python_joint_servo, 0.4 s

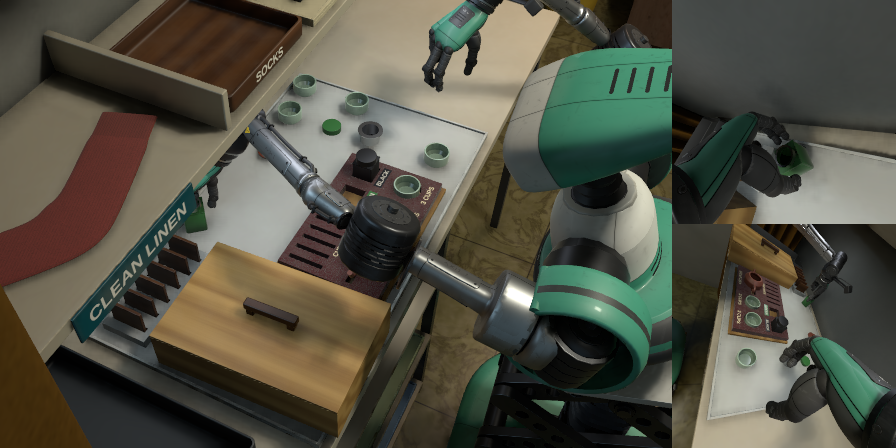R joints 11 78 44 120 114 -92 -22, 413 -322 959, 0 1 -100, 58 82 0, 62, tips 15 8 125, 24 85 125, 6 85 125, -10 40 66, -21 39 60. L joints 123 -1 -114 35 82 -76 75, 773 82 861, 0 0 -100, -80 -60 -1, 55, tips 15 -12 125, 24 -82 126, 6 -82 125, -10 -39 66, -21 -39 59. Torso joints 102. Base. Camera 202 840 1866, 24 -61 -76, -93 -36 0
right.servo_j([0.195, 1.365, 0.762, 2.097, 1.994, -1.611, -0.378])
right.gripper.move(0.062)
right.move_thumb(0.015, 0.008, 0.125)
right.move_index(0.024, 0.085, 0.125)
right.move_middle(0.006, 0.085, 0.125)
right.move_ring(-0.010, 0.040, 0.066)
right.move_little(-0.021, 0.039, 0.060)
left.servo_j([2.143, -0.023, -1.989, 0.613, 1.423, -1.332, 1.314])
left.gripper.move(0.055)
left.move_thumb(0.015, -0.012, 0.125)
left.move_index(0.024, -0.082, 0.126)
left.move_middle(0.006, -0.082, 0.125)
left.move_ring(-0.010, -0.039, 0.066)
left.move_little(-0.021, -0.039, 0.059)
torso.move(0.102)
base.move(0.000, 0.000, 0.000)

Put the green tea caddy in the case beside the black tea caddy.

right.servo_j([0.196, 1.366, 0.762, 2.097, 1.995, -1.611, -0.378])
right.move_ring(-0.010, 0.040, 0.065)
right.move_little(-0.021, 0.039, 0.059)
left.servo_j([2.135, -0.021, -1.993, 0.619, 1.420, -1.325, 1.323])
left.gripper.move(0.054)
left.move_index(0.024, -0.081, 0.126)
left.move_middle(0.006, -0.081, 0.125)
left.move_ring(-0.010, -0.041, 0.066)
